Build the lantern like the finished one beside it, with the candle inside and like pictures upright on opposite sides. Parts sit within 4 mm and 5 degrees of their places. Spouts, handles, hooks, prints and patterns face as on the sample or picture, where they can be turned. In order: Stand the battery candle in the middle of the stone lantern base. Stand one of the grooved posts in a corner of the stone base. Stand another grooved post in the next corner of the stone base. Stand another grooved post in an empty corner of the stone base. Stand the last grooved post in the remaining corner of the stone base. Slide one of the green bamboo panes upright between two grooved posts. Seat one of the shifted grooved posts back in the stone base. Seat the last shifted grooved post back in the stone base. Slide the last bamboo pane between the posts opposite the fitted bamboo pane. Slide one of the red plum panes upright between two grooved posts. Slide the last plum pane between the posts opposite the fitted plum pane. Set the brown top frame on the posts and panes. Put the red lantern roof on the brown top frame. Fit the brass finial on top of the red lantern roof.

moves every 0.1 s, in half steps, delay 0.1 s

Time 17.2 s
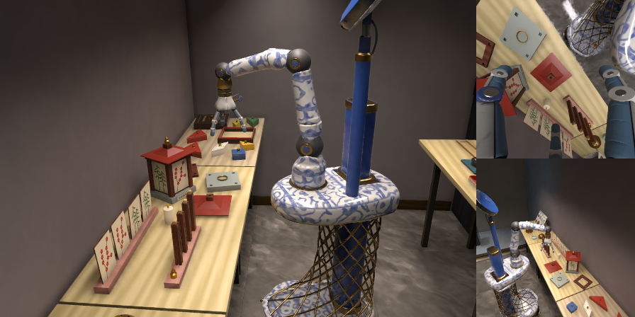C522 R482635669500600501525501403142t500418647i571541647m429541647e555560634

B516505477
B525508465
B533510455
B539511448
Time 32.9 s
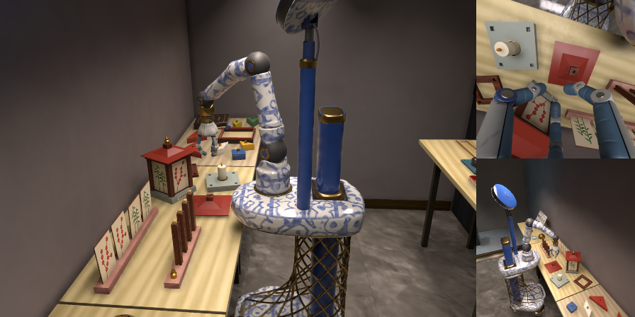C522 R461665672502600502463502407035t500474646i522513646m479512646e516560629

R476494391497490501500
R476494391497488501500
R475496392497490501500
R475496392497490501500
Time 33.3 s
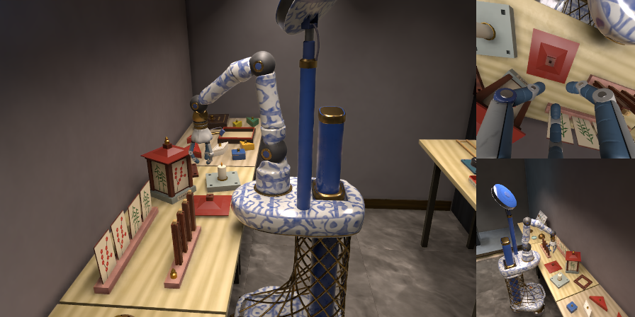C522 R455664648501600502471502404040t500472647i524514647m476514647e520559622

R475496390497488501500
R475496390497488501500
R475500392497490501500
R475504392499490502500
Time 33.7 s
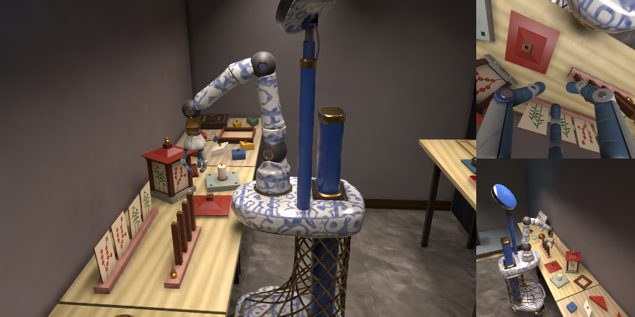C522 R450663624501600502479502402040t500472647i524514647m476514647e520559619

R477510401499490502500
R481518416497492501500
R488528446497494501500
R494532477
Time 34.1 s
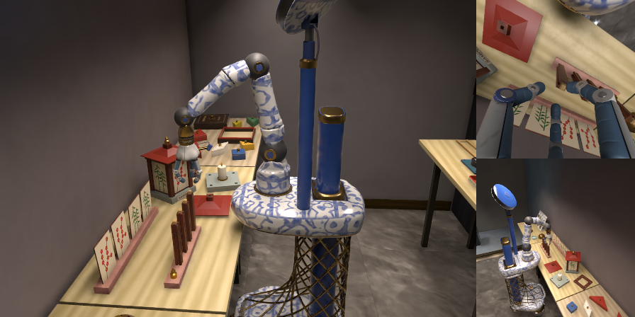C522 R445665603500600502485502401040t500472647i524514647m476514647e513560619

R498524492
R499512497
hold
R500502500
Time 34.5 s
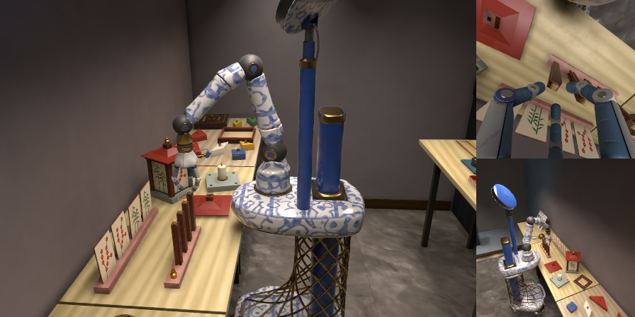C522 R444670600500600501487501401040t500472647i524514647m476514647e508561619

hold
hold
hold
R500522500
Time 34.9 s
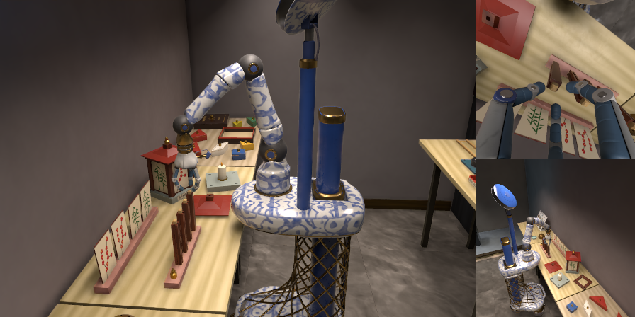C522 R444670600500600501487501401040t500472647i524514647m476514647e508561619

R500548500
R499568502498498499500
R499578502
R502580501499498502500
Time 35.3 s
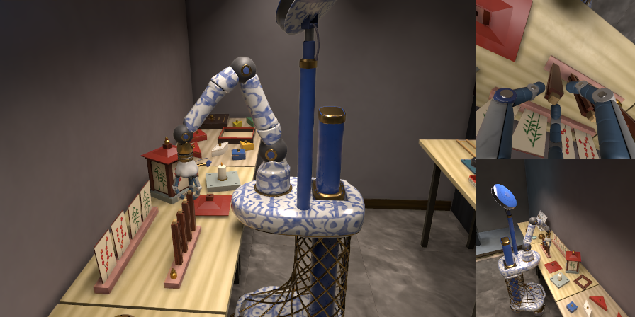C522 R444682600501600500487500401040t500472647i524514647m476514647e502563620

R500572500
R500554500
R500538500
R502520501
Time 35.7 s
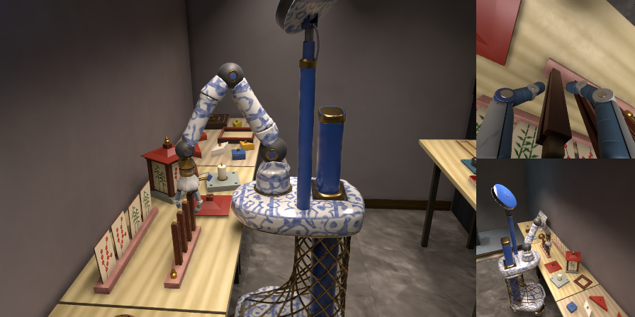C522 R444696600500600500488500401040t500472647i524514647m476514647e490568621

hold
hold
Rt500503500i497498500m502499500
Rt500508500i492496500m507496500
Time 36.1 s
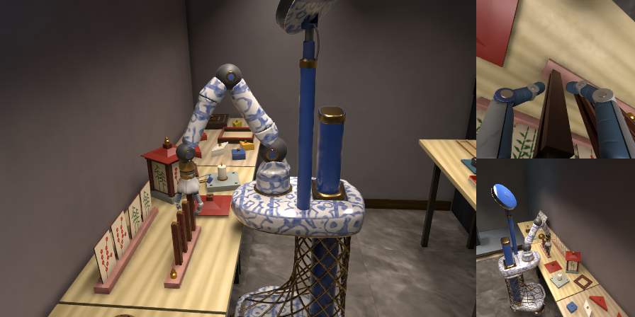C522 R444698600500600500488500401040t500472647i524514647m476514647e488569621

Rt500505500i497498500m504498500
Rt500504499i494497498m506496498
Rt500502500i498499500m502499500
Rt500504500i496497500m504498500
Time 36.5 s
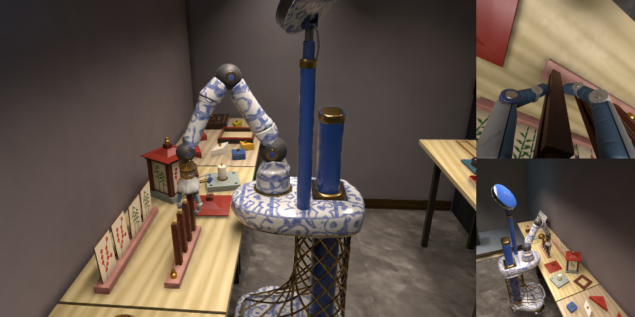C522 R444698600500600500488500401027t500478646i519511646m481511646e488569621

Rt500501500i499499500m501499500
Rt500504498i494496497m506496497
Rt500507496i489494494m511494494
Rt500509496i488494494m512494494
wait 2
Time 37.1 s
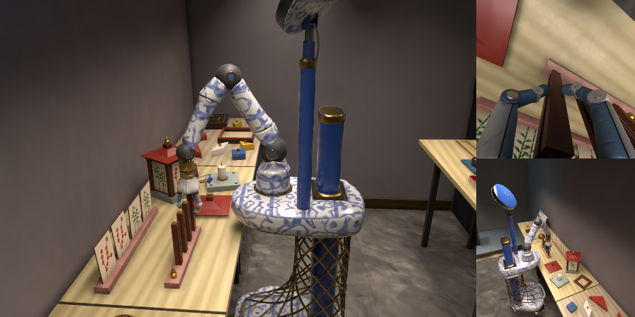C522 R444698600500600500488500401024t500480646i517510646m483510646e488569621

R500478500t500507497
R501458503
R502446518500506500500
R503446538500516500500
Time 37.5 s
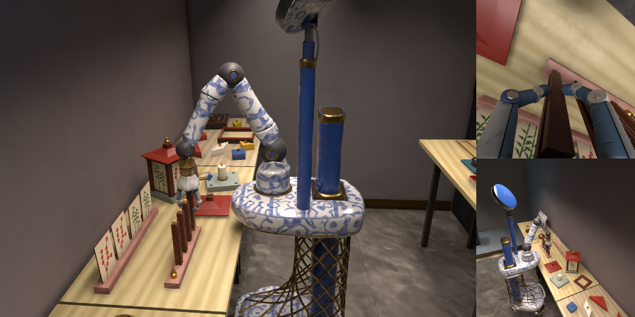C522 R444693600500600500488500401023t500481646i517510646m483510646e491567621

R507454565500526500500
R510464586500532500500
R512470594501536498500
R513474597501538498500
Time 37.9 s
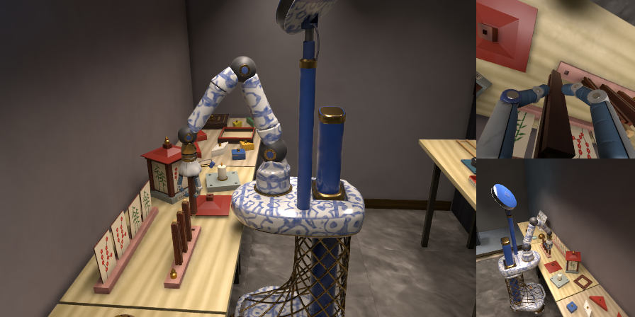C522 R446683613499600500471500404023t500481646i517510646m483510646e503563623

R511476596500538500500
R511478596500538500500
R511478596501538498500
R511478596501538498500
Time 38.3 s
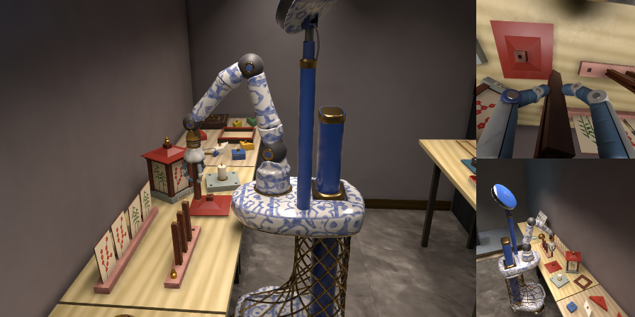C522 R448678634499600499445499417023t500481646i517510646m483510646e509561626

R513478597501536498500
R513478597502536501500
R511478596502538501500
R511478596501538498500
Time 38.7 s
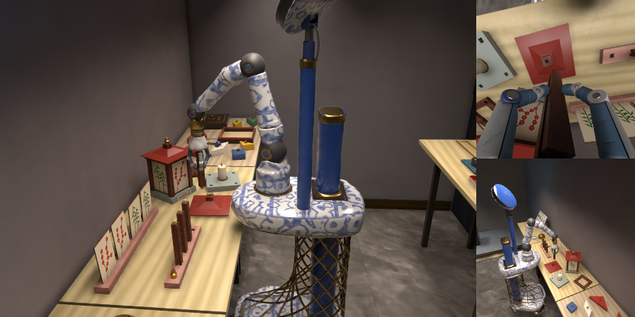C522 R451673655500600499424499435023t500481646i517510646m483510646e511561629

R511480596501538498500
R513484597503538499500
R513494597502536501500
R510508593500536500500
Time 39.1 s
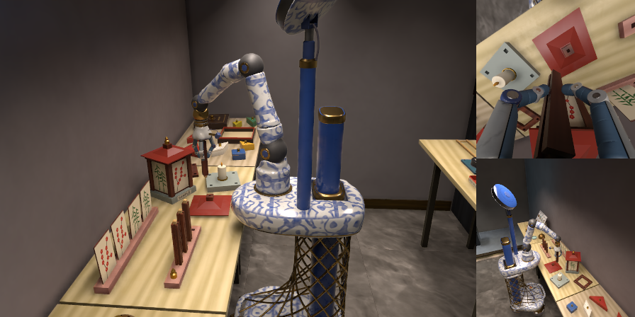C522 R454669677500600500409500459023t500481646i517510646m483510646e509563635

R509526585500534500500i488495494m511495495
R509544570503528499500
R507562550503520499500
R505572532502512501500
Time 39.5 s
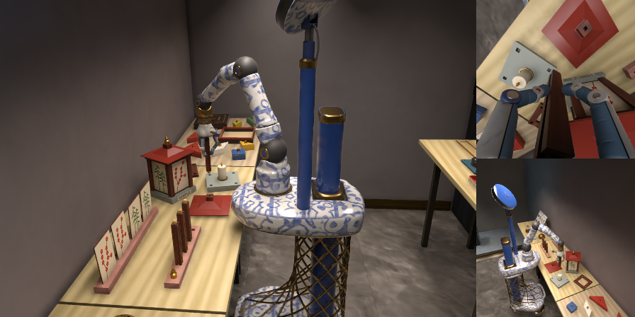C522 R457674695500600499401500483023t500481646i517510646m483510646e503567645

R500562514502506501500
R499546504
R498526499
R501512498
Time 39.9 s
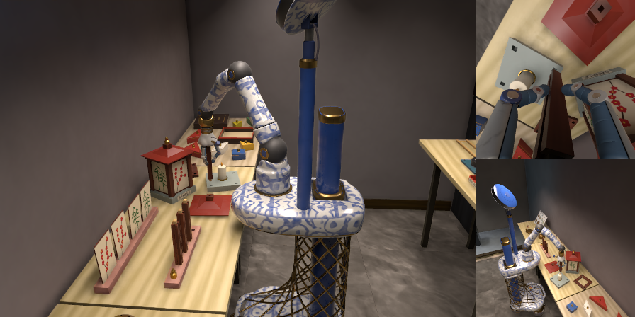C522 R457687700500600500401500489023t500481646i517510646m483510646e498572652

R501504498
hold
hold
hold
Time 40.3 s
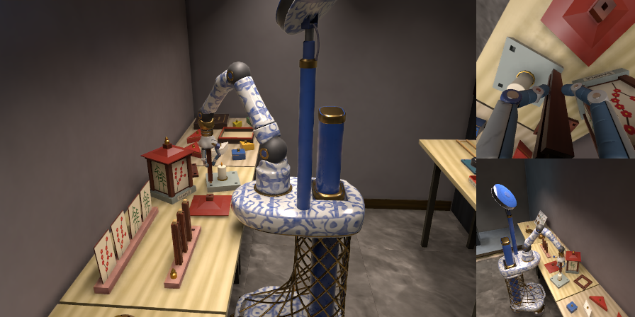C522 R457689700500600500401500489023t500481646i517510646m483510646e497573653

hold
R500506500i488496494m512496494
R500514500501498498500
R500520500
R500522500
R502522501
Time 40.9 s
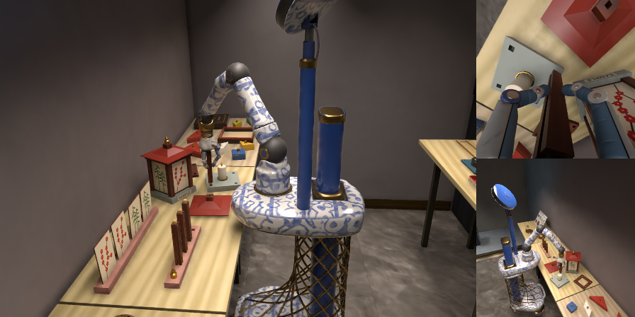C522 R457692699500600500401501488023t500481646i517510646m483510645e496574654

R502522501
R501526498
R500530500
R500526500i490494496m510494496
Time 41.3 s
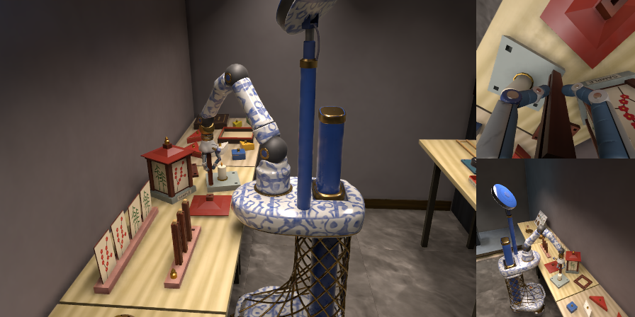C522 R457695700500600501401500488023t500482645i517510645m483510645e495575656

hold
R501506498
R501498498
R500498500
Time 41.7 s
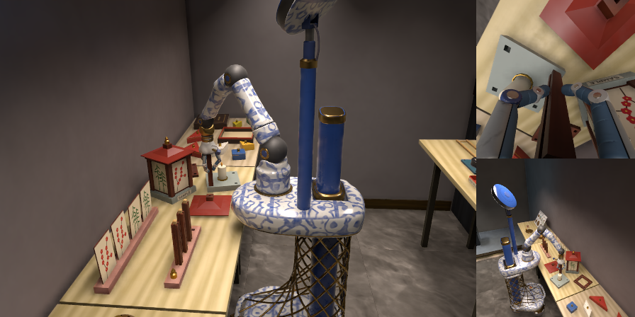C522 R457697700500600501401500488023t500482645i517509645m482509645e494576656

R500498500
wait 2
Rt500503499i495497498m506497498
Rt500501500i499500500m501500500
Rt500499500i501501500m499500500
Rt500498500i501501500m499501500
Rt500498499i502501499m498501499
Rt500497500i502501500m498501500
Rt500498500i502501500m498501500
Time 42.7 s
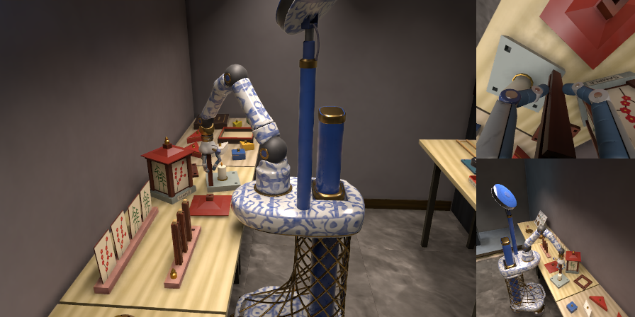C522 R457696700500600501401500488028t500479645i519510646m480510645e494576656

Rt500497500i502501500m499501500
Rt500497501i502502501m499502501
Rm499502501
Rt500498501m498502501
Ri501501500
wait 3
R500502500
hold
hold
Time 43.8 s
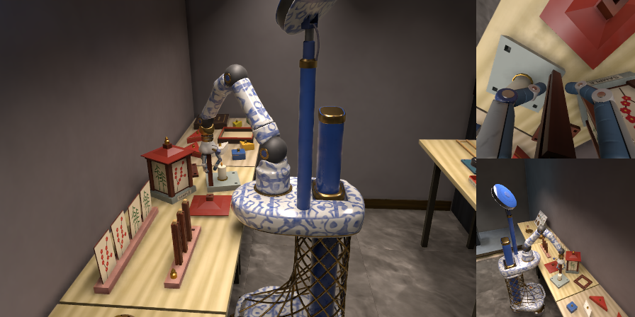C522 R457696700500600501401500488037t500474646i523513646m477513647e494576656

hold
R500476500
R500448500
R500422500
R498406499
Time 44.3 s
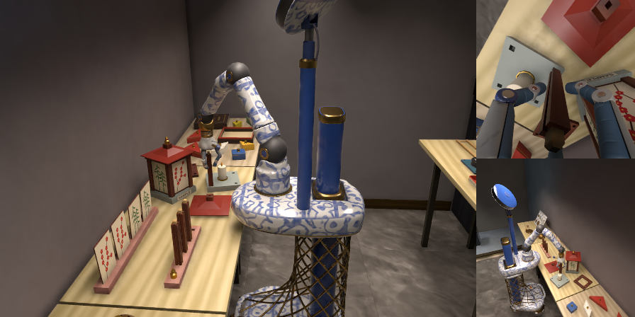C522 R457689700500600501401500488037t500474646i523513646m477513647e496573654

R498400489500496500500
R496404473500490500500t500498500i502501500m499501500
R494432441498482499500
R490460410498472499500
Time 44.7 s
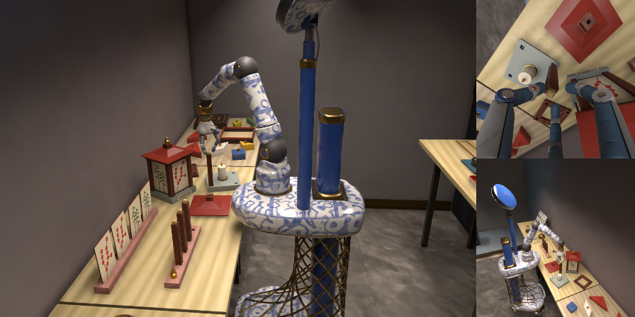C522 R457668695500600501401500483038t500473646i523514646m477514647e504566644

R486478395498466499500
R486486390498464499500
R488494391498464499500
R488496391498464499500
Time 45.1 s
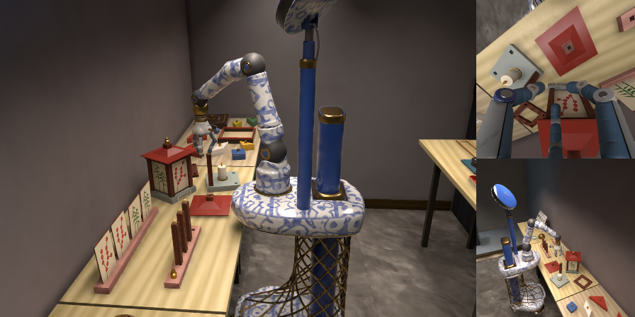C522 R454664673500600501409501459040t500472646i524514646m476514647e511562633

R488498391498464499500
R488498391497466501500
R485498392497466501500
R485498392498464499500
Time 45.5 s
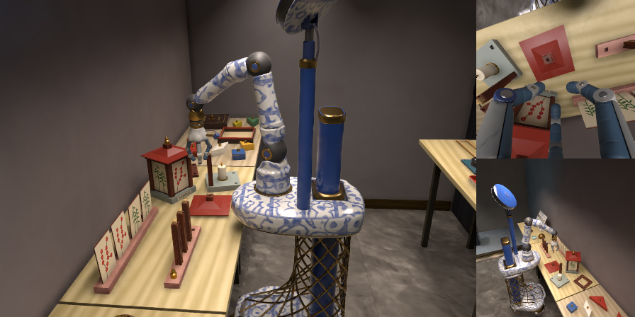C522 R451663649500600501423501437040t500472646i524514646m476514647e516560625

R485498392498464499500
R488496391497464501500
R488496391499466502500
R487498393500466500500
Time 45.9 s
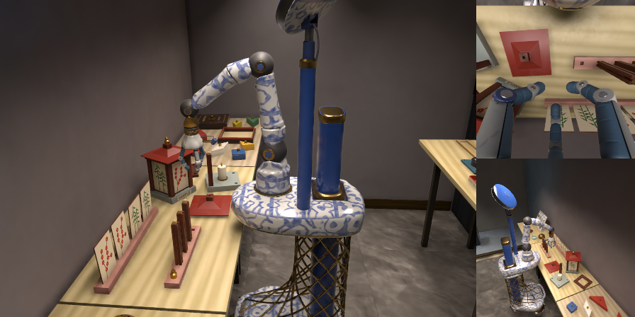C522 R448662626500600501442501418040t500472646i524514646m476514647e518559620

R485498392498464499500
R485500392497464501500
R487502393497466501500
R486506397497466501500
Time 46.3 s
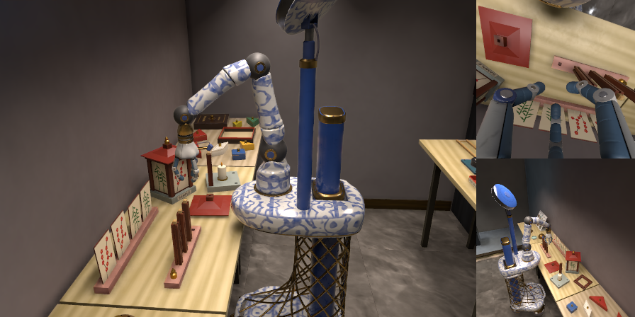C522 R445662602500600502466501406040t500472646i524514646m476514647e515560618

R487514407497470501500
R490522424498476499500
R496528452498484499500
R497530479
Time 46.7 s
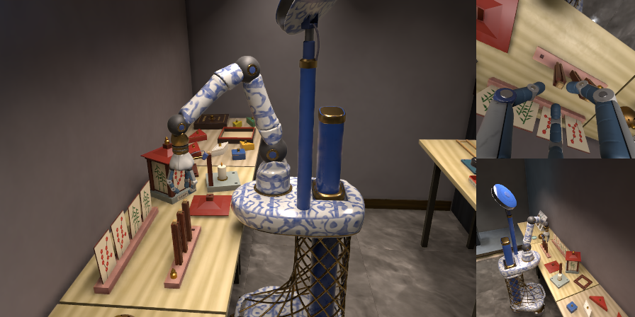C522 R442666583500600501486501401040t500472646i524514646m476514647e505562616

R499522494499498502500e484506506
R501512498
R500504500
hold
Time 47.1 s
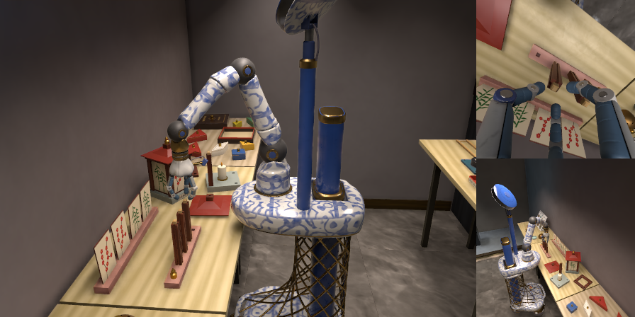C522 R442670582500600501488501401040t500472646i524514646m476514647e501564617

hold
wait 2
R500524500
R500550500
R499570502498498499500
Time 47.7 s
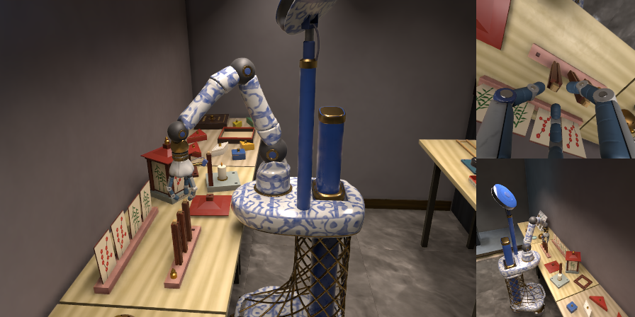C522 R442672582500600501488501401040t500472646i524514646m476514647e499564617

R501578503
R500578500
R500572500
R500554500
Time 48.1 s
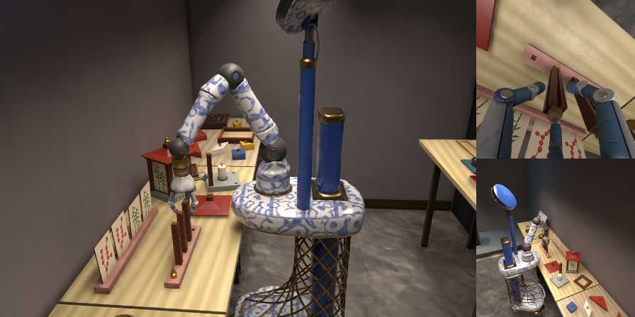C522 R442688582500600500488500401040t500472646i524514646m476514647e489569616

R502538501
R502520501
hold
hold
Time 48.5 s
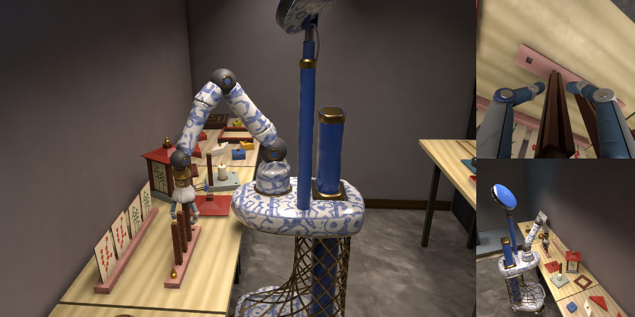C522 R442698582500600500488500401040t500472646i524514646m476514647e483573615

Rt500503500i498499500m502498500
Rt500508500i493496500m507496500
Rt500511500i490494500m510494500
Rt500501499i498499499m503499499
Rt500505498i494496497m507496497
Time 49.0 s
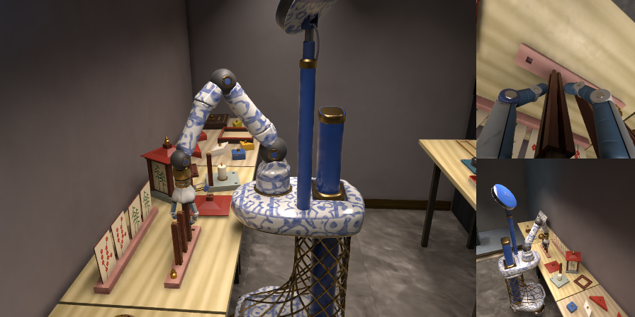C522 R442698582500600500488500401028t500479647i519511647m481511647e483573615

Rt500508496i490494494m510494494
hold
Rt500505498i492496497m508496496
Rm508496497
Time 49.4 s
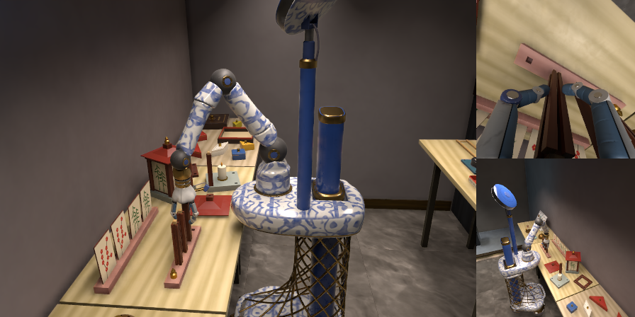C522 R442698582500600500488500401023t500481645i518510645m483510646e483573615

hold
hold
R500478500
R500456500
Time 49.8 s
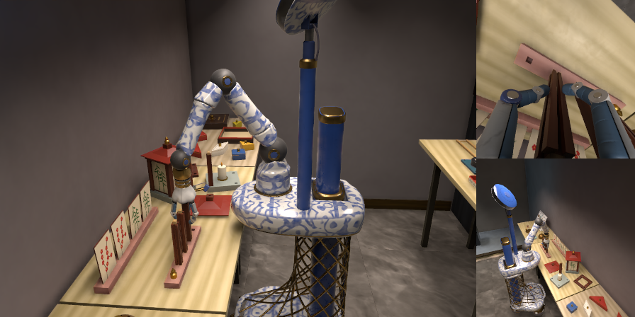C522 R442698582500600500488500401024t500481645i518510646m483510646e483573615

R504434505499502502500
R506422516500504500500i491497496
R521428545500512500500t500506498i490496496m510495495
R532444574500520500500t500507497i488495495m511494494
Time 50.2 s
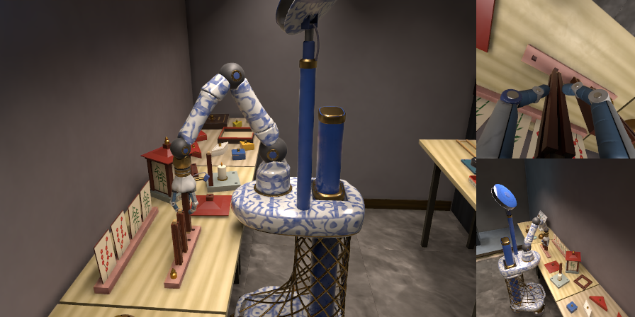C522 R442684583499600500487500401024t500481645i518510646m483510646e493567617

R539460590501522498500m512494494
R543470595501524498500t500507497
R543476598501526498500
R545478599501526498500
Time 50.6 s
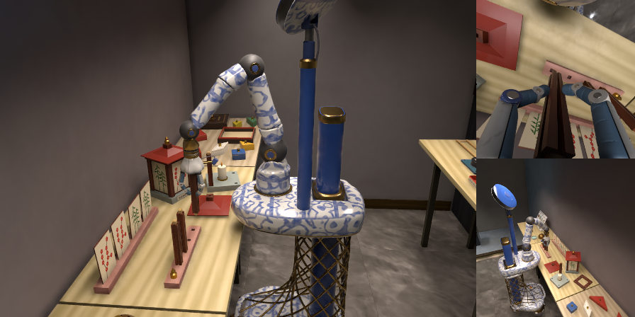C522 R450675601499600500471500404023t500481645i518510646m483509646e512561619

R542482600501526498500
R542482600501526498500
R545482599501526498500
R545482599501524498500
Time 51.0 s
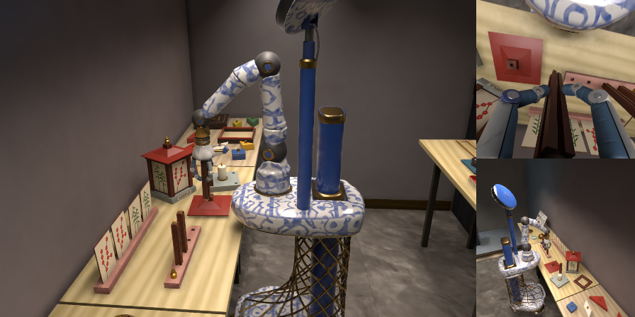C522 R460670622500600499453499411023t500481645i518510646m483509646e525559616

R542482600503524499500
R542482600503526499500
R540482603501528498500
R534480604501526498500
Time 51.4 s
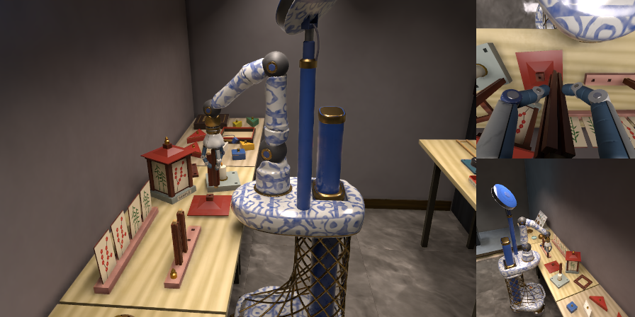C522 R470667644499600499438499422023t500481645i518510646m483509646e531559615

R528480607501526498500
R520482607504528498500
R511482610504528498500
R501480611501528498500
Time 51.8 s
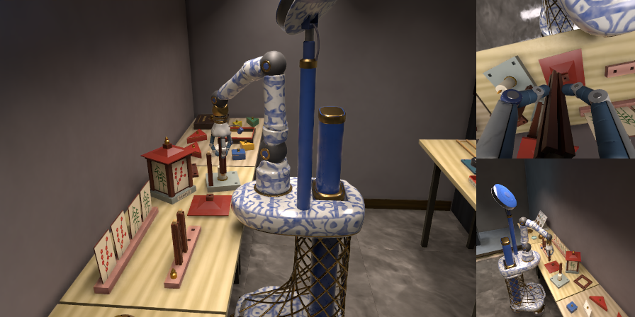C522 R476662666499600499424499436023t500481645i518510646m483509646e528559619

R489482610501530498500
R480482609503530499500
R471482606503528499500
R460484603503526499500i488496495m512496495
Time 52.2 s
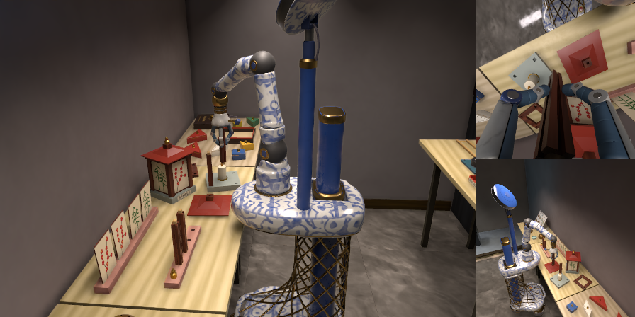C522 R475658689500600499411499454023t500481645i518510646m483509646e519560631

R452490602503526499500
R447496599503526499500
R448512593502524501500e449542577
R452532588502524501500
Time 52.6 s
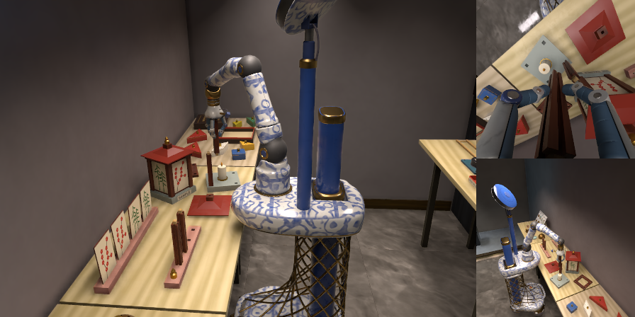C522 R465655711500600499404500472023t500482645i518510646m483510646e507567646

R460550574502520501500
R467564557503514499500
R476574539503512499500
R484580528502508501500
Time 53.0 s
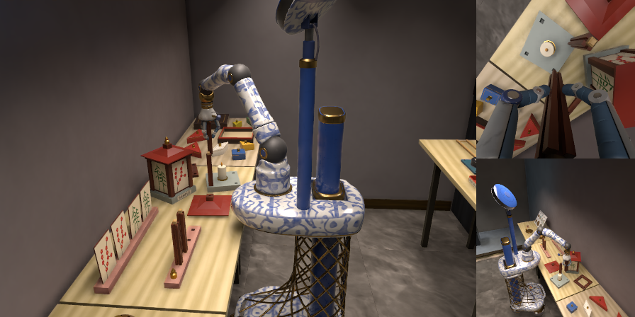C522 R457665727501600499401500485023t500482645i518510646m483510646e497577661

R490584519502504501500
R492582512502502501500
R495566504502502501500
R500546500
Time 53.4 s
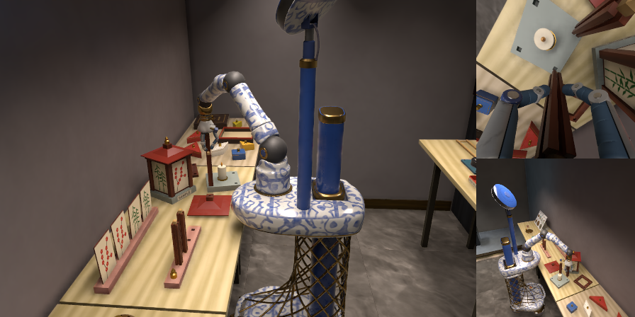C522 R454682731500600499401500490023t500482645i518510646m483510646e492586668

R501526498
R500512500t500505498i489497496m511496495
Rt500506498i488496495m512495495
R500500500m513495494
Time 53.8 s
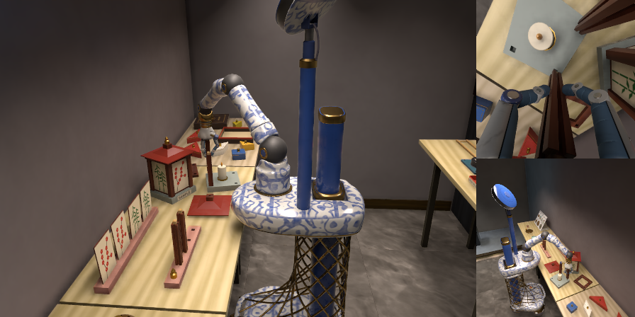C522 R454689731500600500400500490023t500482645i518510646m483510646e491588670

Ri487495494
Rt500506497
hold
hold
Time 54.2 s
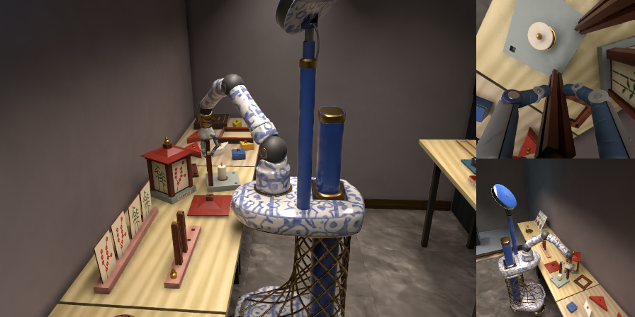C522 R454690731500600500400500490023t500482646i518511646m483510646e490588670

R501506498501500498500
R501512498
R501518498
R503522499
